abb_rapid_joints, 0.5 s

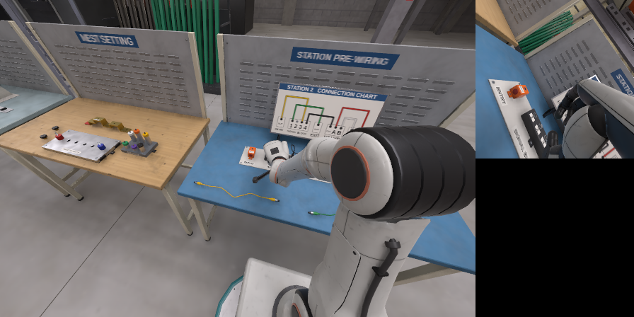R joints -19 15 132 28 -38 -26, 663 158 138, 53 -18 -83, 79 46 40, 14, tips 24 41 154, 24 93 157, 9 62 105, -14 57 94, -30 56 85. Torso joints 572. Base. Camera 19 179 779, 67 19 -72, 27 -96 0
MoveAbsJ [-18.8,15.4,131.5,28.0,-38.3,-26.1], vmax, fine, tool0;
g_MoveTo 14.5;
Set_thumb [24.0,41.3,154.2];
Set_index [24.2,92.6,156.9];
Set_middle [8.9,61.6,105.1];
Set_ring [-14.1,57.3,93.9];
Set_little [-30.1,55.9,84.9];
Set_torso [572.1];
Set_base [0.0,0.0,0.0];

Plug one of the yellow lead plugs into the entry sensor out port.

MoveAbsJ [-34.7,16.7,127.2,49.7,-29.7,-19.9], vmax, fine, tool0;
g_MoveTo 14.3;
Set_thumb [23.9,41.4,154.2];
Set_index [24.0,92.8,157.1];
Set_middle [9.2,61.6,105.0];
Set_ring [-14.1,57.5,94.1];
Set_little [-29.8,55.9,85.0];
Set_base [0.1,-0.2,0.0];
